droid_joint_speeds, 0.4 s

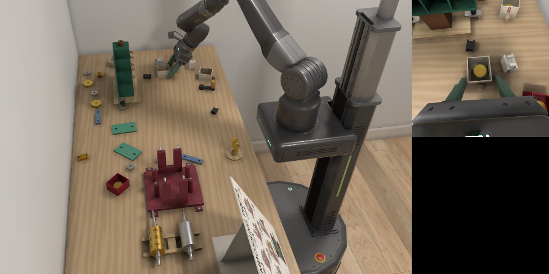R joints 57 62 69 49 39 -93, 461 -499 21, 57 0 -82, -1 -100 0, 66. Torso joints 487. Base. Camera 627 1134 1097, -15 -73 -67, -98 19 2

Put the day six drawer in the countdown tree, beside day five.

[0.00, 0.01, 0.00, 0.00, 0.00, 0.00, 0.58, 0.000, 0.000, 0.000, 0.000]
